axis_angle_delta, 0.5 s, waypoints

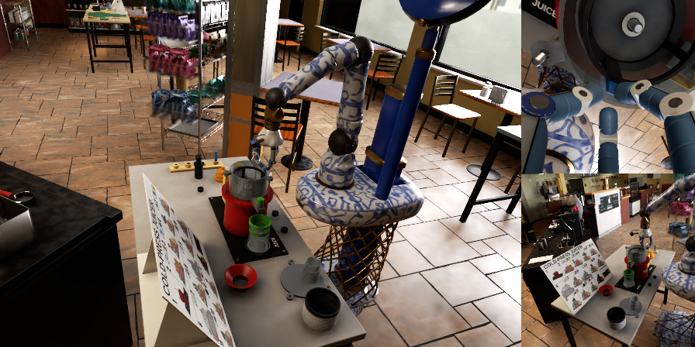R 371 3 265, 2 -5 -100, 1 -100 5, 15, tips 0 -14 146, 13 7 146, -15 9 146. Base. Camera 834 1052 878, -34 -80 -50, -94 34 9

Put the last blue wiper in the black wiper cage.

position: 0.2 -1.9 4.6; rotation: -0.04 0.13 0.99 2.1; gripper: 3.6; thumb: 0.0 -1.3 0.1; index: 0.9 0.6 0.1; middle: -0.8 0.4 0.1
base: 0.0 0.0 0.0
